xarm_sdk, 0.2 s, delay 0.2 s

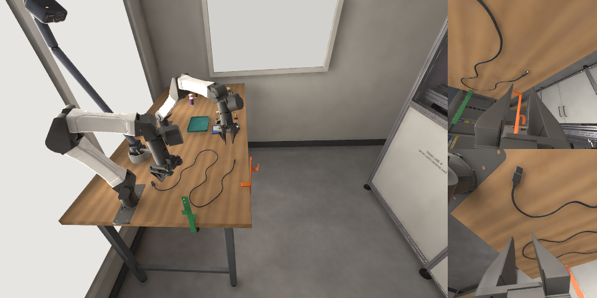R 210 -252 890, 13 -5 -99, 39 92 0, 34. L 480 -22 885, 13 -48 -87, 96 29 -2, 34. Camera 502 -852 1459, -5 80 -59, 100 1 -7
right.set_servo_cartesian([210.4, -252.0, 889.6, 179.9, 8.0, 156.8])
right.set_gripper_position(390)
left.set_servo_cartesian([480.5, -22.4, 884.5, -179.0, 30.1, 107.1])
left.set_gripper_position(384)

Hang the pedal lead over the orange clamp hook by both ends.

right.set_servo_cartesian([176.9, -245.0, 872.6, 178.8, 9.5, 157.6])
left.set_servo_cartesian([498.2, -82.1, 868.3, -184.1, 35.9, 94.3])
